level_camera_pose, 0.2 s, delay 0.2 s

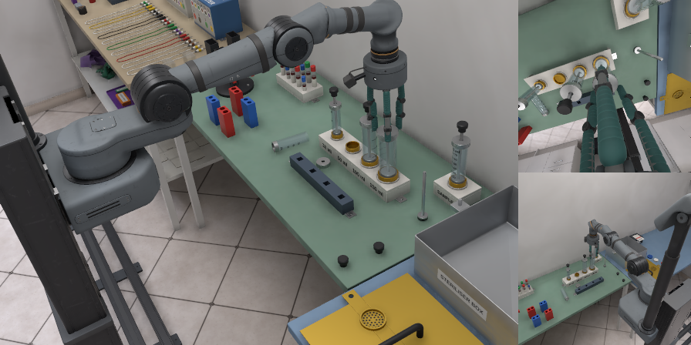R 208 869 1265, 2 100 0, 80 -2 -60, 52. Base. Camera 1069, -8 60 79, 99 13 0
R552717566502600500580498440052 B500500500

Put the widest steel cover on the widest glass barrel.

R552718567503600501502501400041
